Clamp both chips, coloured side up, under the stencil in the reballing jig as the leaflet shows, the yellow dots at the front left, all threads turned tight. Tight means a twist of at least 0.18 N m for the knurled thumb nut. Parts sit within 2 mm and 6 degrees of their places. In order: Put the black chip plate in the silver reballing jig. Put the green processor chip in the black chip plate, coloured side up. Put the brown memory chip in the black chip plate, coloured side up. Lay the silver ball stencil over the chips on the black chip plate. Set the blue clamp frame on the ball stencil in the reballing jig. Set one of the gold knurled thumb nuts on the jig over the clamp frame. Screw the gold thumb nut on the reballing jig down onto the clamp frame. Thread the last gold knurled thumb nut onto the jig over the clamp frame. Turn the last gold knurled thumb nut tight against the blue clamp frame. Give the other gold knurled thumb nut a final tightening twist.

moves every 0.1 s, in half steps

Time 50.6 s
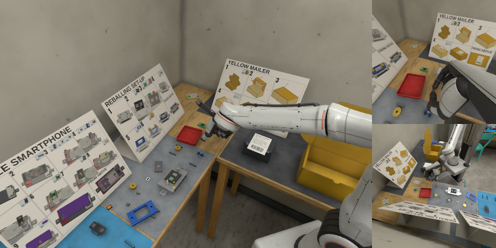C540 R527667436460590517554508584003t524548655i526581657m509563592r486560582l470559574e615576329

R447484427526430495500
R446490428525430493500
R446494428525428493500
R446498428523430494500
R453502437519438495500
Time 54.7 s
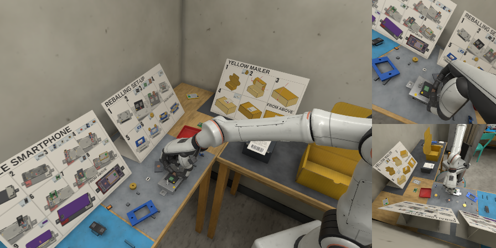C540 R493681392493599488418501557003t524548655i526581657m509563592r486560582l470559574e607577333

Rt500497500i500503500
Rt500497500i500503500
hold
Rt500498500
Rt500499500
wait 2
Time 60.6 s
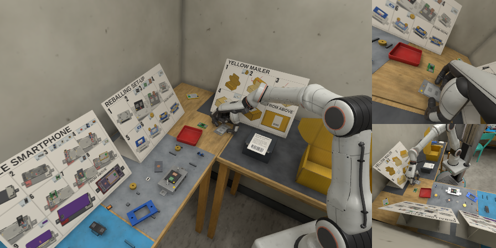C540 R553689471489599491425497566028t523532654i523601657m509562605r486557594l470555585e610587366

R502500499t501507500i501495500
R500500497t500501500i500499500
Rt500502499i500496499m500500498r500500499l500501498
Rt500505498i500494497m500499495r500500496l501500496
Rt501506498i501493497l501501496
R502500499i501493498m500500495r500500496l501501496
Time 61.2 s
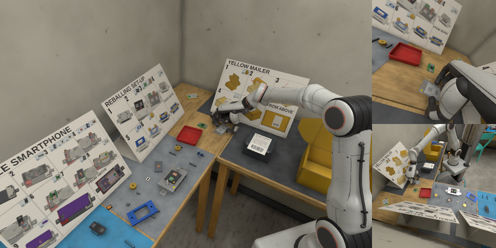C540 R553689471489599491425497566024t523535654i523599656m509561601r486557590l470556581e610587366

R502498499m500500495r500500496l501501496
R502488499r500501496
R500472497m500500496r500501496l500501497
R494448489505500503500m501500496r500501496l500501497
R488434479510500510500
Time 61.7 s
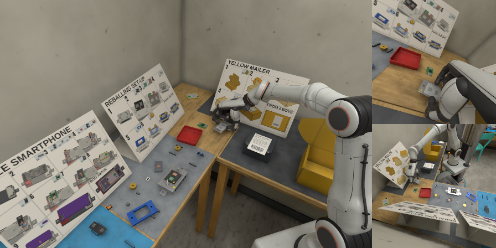C540 R551682470487599494425494566024t524535655i523599657m509561594r486558584l470558576e611585363

R476434463521498517500m500500496r500501496l500501497
R468446449527498525500
R464462444527500525500m500501497l500501498
R460470443524500524500m500502498r499502498l500501498
R450474433520498525500
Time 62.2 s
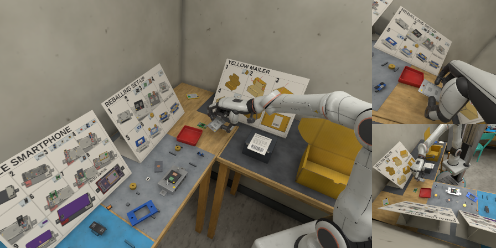C540 R540669457466593516429464560025t524535655i523599657m509563590r486560580l469559572e615578343

R440476420516496523500
R429478413507494515500
R419480406497492510500
R416484406494492505500
R416490406491490502500
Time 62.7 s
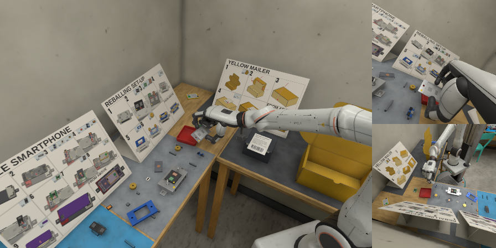C540 R519664433456588517430455555025t524535655i523599657m509563589r486560580l469559572e618576329

R413494406488490501500
R415496409488490497500
R433500428488492491500
R447500445487494487500
R459502458486494486500
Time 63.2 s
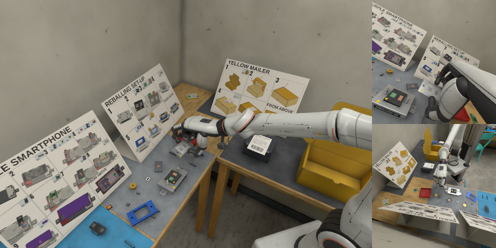C540 R500665412463593504423467555025t524535655i523599657m509563589r486560580l469559572e618576327

R467500468489494486500
R469502471489496483500
R471504472491496482500
R471506472490496480500
R471510472490496477500
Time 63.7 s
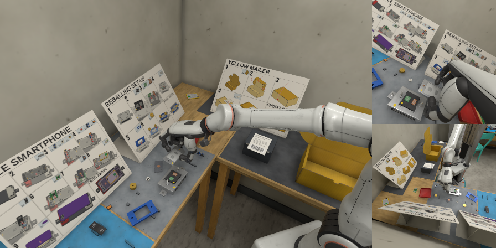C540 R492667404480598493417486554025t524535655i523599657m509563589r486560580l469559572e612577331

R474518477491498479500
R480522480494498482500
R490514487
hold
hold
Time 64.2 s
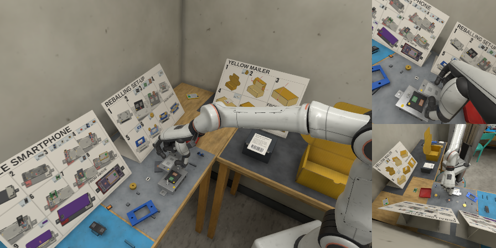C540 R489671400490599490415497553025t524535655i523599657m509563589r486560580l469559572e605578335

hold
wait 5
Rt499507498r500501499
hold
hold
R510506477498498501500
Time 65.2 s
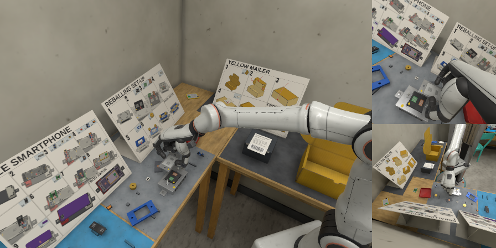C540 R489671400490599490415497553025t523535655i523599657m509563589r486561579l469559572e606578335

R517514456496498501500
R517516451495498504500
R515512458495498504500
R511508476
R505500493
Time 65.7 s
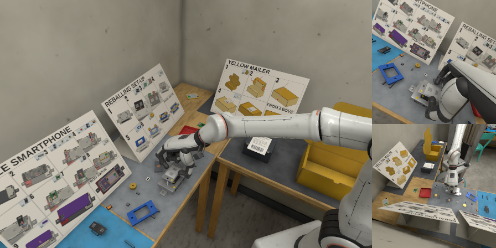C540 R492674390488598487415496552025t523535655i523599657m509563589r486561579l469559572e611577331

hold
R502498499
hold
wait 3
R503498500500502500500
R501500502498504501500
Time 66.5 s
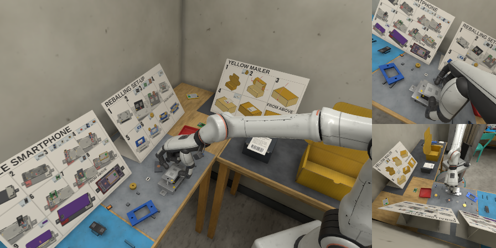C540 R492675389488598486415497552025t523535655i523599657m509563589r486561579l469559572e611577331

R500502500
R502504499
R503504498
R503504500
R503504500
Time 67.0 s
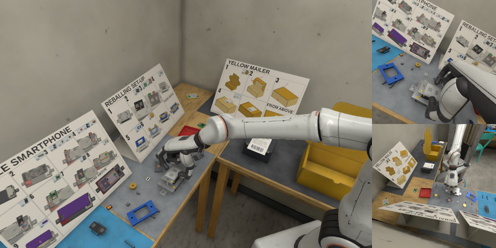C540 R492676389488598486415497553025t523535655i523599657m509563589r486561579l469559572e610577331

R503504500
R503504500
hold
hold
hold
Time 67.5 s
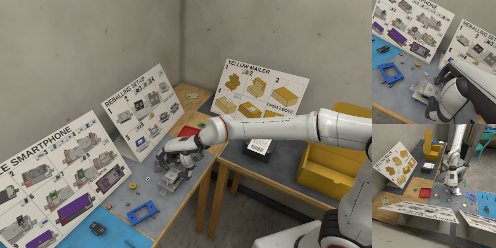C540 R492677389488598485415497553025t523535655i523599657m509563589r486561579l469559572e610577331

R502504499
R502510499
R502510499t501506499i501493497
R503506500
R503506500
